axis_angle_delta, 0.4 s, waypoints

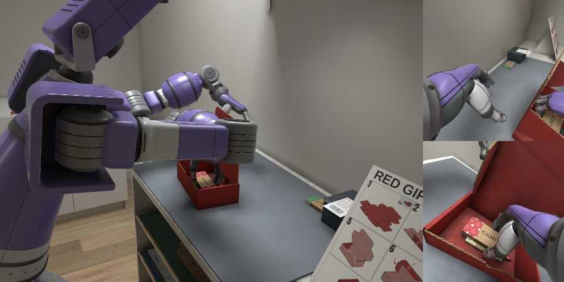R 461 87 858, 0 0 -100, 99 -14 0, 50, tips 15 12 125, 21 78 126, 4 78 125, -13 78 122. L 611 172 968, -30 -40 -87, -80 60 0, 76, tips 15 -1 124, 21 -92 126, 4 -92 125, -12 -93 122. Base. Camera -32 -830 1411, 45 81 -37, 88 -48 2

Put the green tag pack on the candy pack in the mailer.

right position: -0.2 0.0 1.0; gripper: 5.1; thumb: 0.0 0.2 0.0; index: 0.0 0.2 0.0; middle: 0.0 0.1 0.0; ring: 0.0 0.2 0.0
left thumb: 0.0 0.0 0.0; index: 0.0 0.0 0.0; middle: 0.0 0.0 0.0; ring: 0.0 0.0 0.0
base: 0.0 0.0 0.0
